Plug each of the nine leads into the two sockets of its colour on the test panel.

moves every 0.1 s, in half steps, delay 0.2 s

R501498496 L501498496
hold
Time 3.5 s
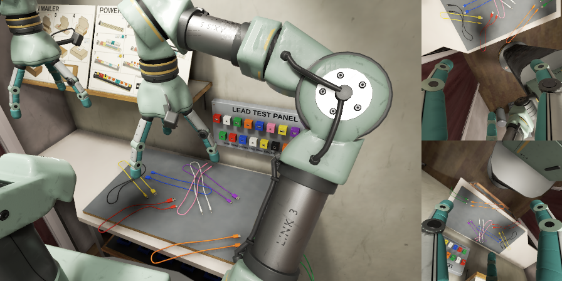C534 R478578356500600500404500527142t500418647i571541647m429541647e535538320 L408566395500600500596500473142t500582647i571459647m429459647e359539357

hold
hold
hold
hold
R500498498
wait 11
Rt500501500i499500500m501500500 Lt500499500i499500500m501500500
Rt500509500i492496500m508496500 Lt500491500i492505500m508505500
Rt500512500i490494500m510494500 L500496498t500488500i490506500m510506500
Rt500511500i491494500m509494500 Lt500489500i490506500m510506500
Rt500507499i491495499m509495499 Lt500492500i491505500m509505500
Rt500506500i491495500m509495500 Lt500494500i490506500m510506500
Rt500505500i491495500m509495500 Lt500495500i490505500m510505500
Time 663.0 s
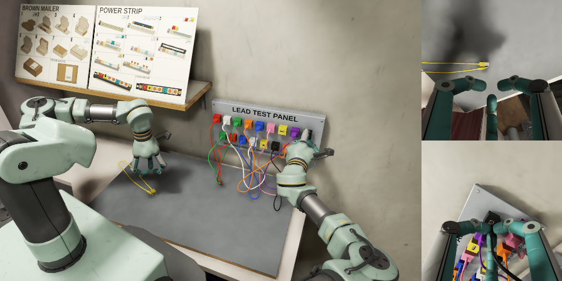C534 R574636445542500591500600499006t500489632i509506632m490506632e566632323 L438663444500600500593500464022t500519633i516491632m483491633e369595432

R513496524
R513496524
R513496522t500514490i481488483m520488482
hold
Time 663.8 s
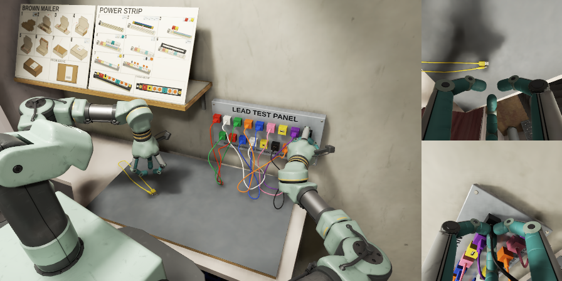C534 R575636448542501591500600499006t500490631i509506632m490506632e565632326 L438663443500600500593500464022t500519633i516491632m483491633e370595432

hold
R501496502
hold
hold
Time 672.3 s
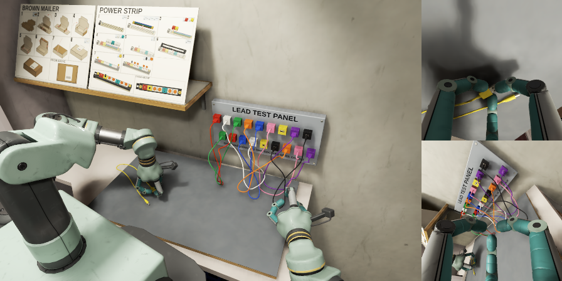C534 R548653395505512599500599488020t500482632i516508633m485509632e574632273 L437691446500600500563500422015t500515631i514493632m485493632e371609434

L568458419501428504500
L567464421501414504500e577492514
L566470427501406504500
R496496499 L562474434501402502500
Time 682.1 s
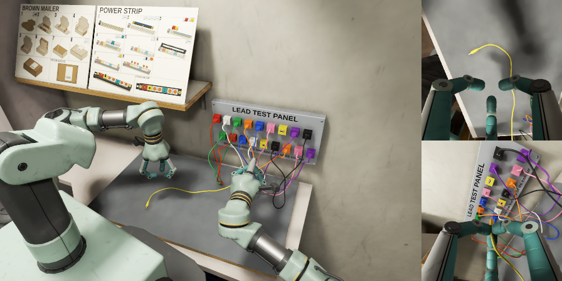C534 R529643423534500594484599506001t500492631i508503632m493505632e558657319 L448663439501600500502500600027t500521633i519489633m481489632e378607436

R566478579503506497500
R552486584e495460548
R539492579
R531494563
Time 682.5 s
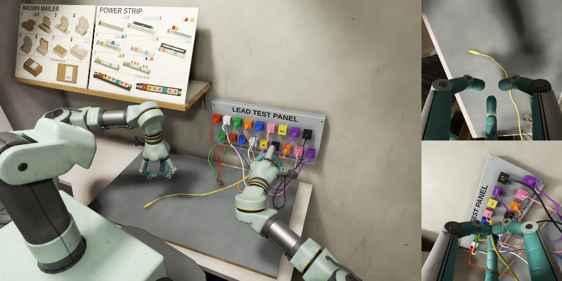C534 R544637431540495591489599510001t500492631i508504632m493505632e560650321 L448663439501600500502500600027t500521633i519489633m481489632e378607436

R521496542
R513498524
R506496510
hold
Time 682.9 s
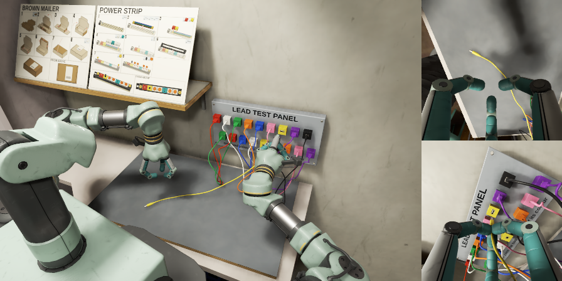C534 R549637442541495591489599510001t500492631i508504632m493505632e559646327 L448663439501600500502500600027t500521633i519489633m481489632e378607436

hold
hold
hold
hold
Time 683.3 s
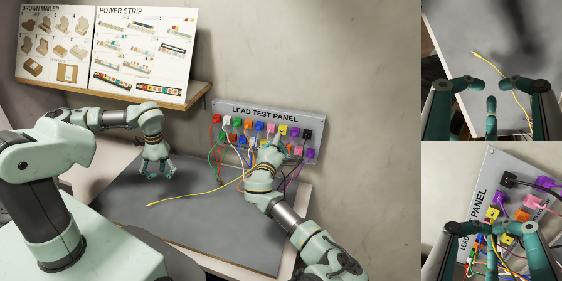C534 R550637445541495591489599510001t500492631i508504632m493505632e559645328 L448663439501600500502500600027t500521633i519489633m481489632e378607436

R501498496
hold
hold
R504496501502500509500
R506496508504498517500
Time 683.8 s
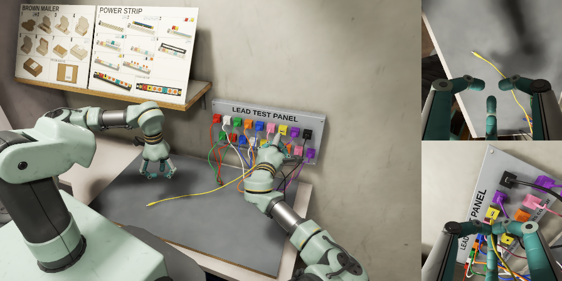C534 R550637445541495591489599510001t500492631i508504632m493505632e559645328 L448663439501600500502500600027t500521633i519489633m481489632e378607436

R510496517507498532500
R513494524511498542500
R513494522511498542500
R512494519508498535500
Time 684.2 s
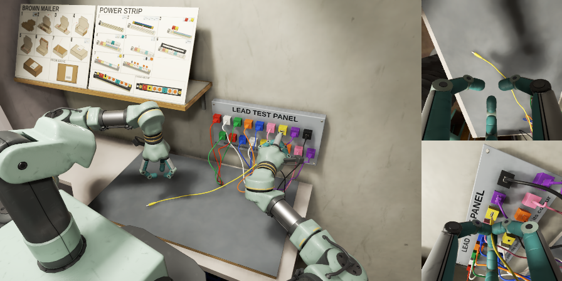C534 R551637446540497591482598512001t500492631i508504632m493505632e558645329 L448663439501600500502500600027t500521633i519489633m481489632e378607436

R508496510505500522500
R503494505503500513500
hold
hold
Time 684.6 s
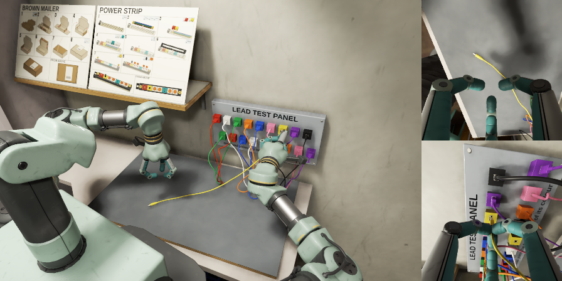C534 R553637449540500592463591516001t500492631i508504632m493505632e556646331 L448663439501600500502500600027t500521633i519489633m481489632e378607436

hold
hold
R500494500
R501492502501502504500
hold
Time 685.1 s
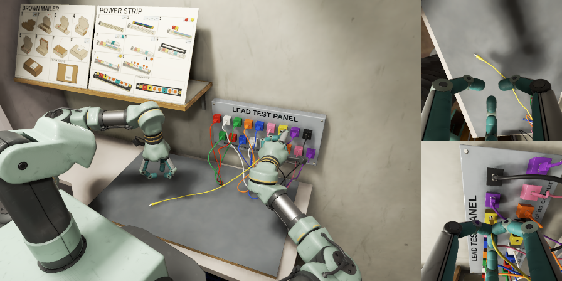C534 R553637450540501592460590516001t500492631i508504632m493505632e556646331 L448663439501600500502500600027t500521633i519489633m481489632e378607436

R500494502
hold
R498496500
hold
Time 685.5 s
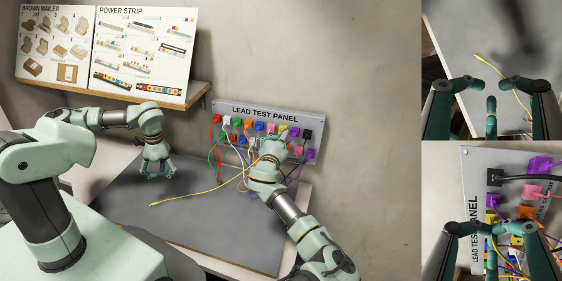C534 R554636450540501592459590517001t500492631i508504632m493505632e556646331 L448663439501600500502500600027t500521633i519489633m481489632e378607436

hold
R500496500
R500496502
R501496506
R502496509
R504496511
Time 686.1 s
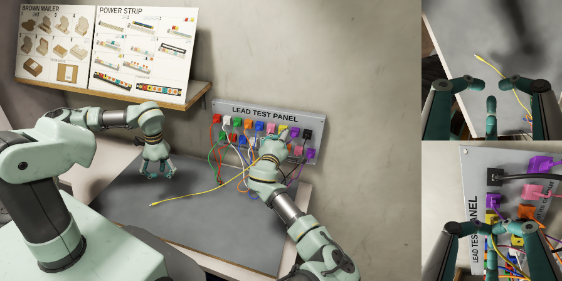C534 R554636450540501591459589517001t500492631i508504632m493505632e556646332 L448663439501600500502500600027t500521633i519489633m481489632e378607436

R504498511
R506498512
hold
hold
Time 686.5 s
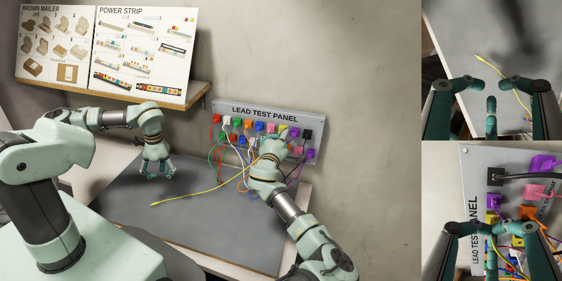C534 R554636451540501592459589517001t500492631i508504632m493505632e555646333 L448663439501600500502500600027t500521633i519489633m481489632e378607436

hold
hold
hold
hold
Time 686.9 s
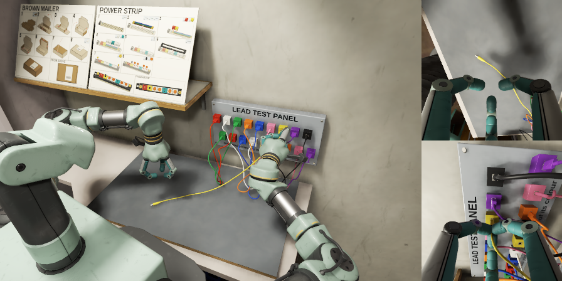C534 R554636452540501592458589517001t500492631i508504632m493505632e555646333 L449663439501600500502500600027t500521633i519489633m481489632e378607436

hold
R501498506496498491500t500510493i485492487m514491488
R502498509493496484500t500511492i483491485m515490486
R505498513491494477500m516490486
R507500516491494475500
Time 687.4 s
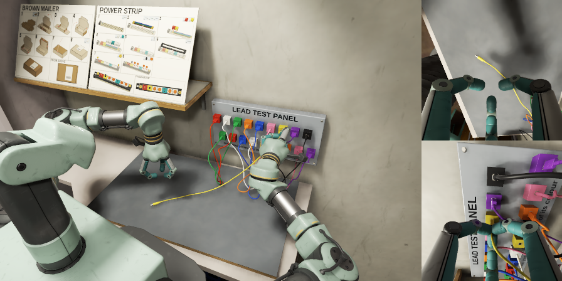C534 R554636452540501592459590516001t500492631i508504632m493505632e555645333 L449663439501600500502500600027t500521633i519489633m481489632e378607436

R510498521492496480500
R511498525
hold
hold
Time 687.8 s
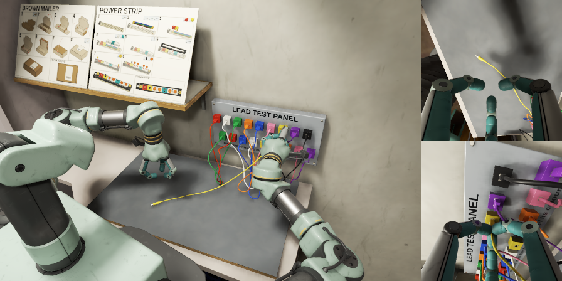C534 R555636453537501593470595511001t500492631i508504632m493505632e557642332 L449663438501600500502500600027t500521633i519489633m481489632e378607436

hold
hold
hold
hold
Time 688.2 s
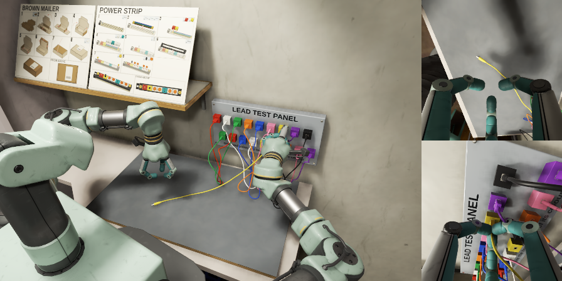C534 R555636454536501593472595510001t500492631i508504631m493505631e557641333 L449663438501600500502500600027t500521633i519489633m481489632e378607436

R502498509 L495510495500502502500t500499500i499500500m501501500
R500498502 L490524490499504504500t500497498i496502498m503503498
Rt500506495i488494491m510493491 L481548477496508509500t500499500i499500500m500501500
R498496500t500497499i499500497m500499497 L474568469495512511500t500497499i497502499m503502499
R497496497t500491502i507505501m492504501 L468582460492514515500t500499501i499501501m501500501
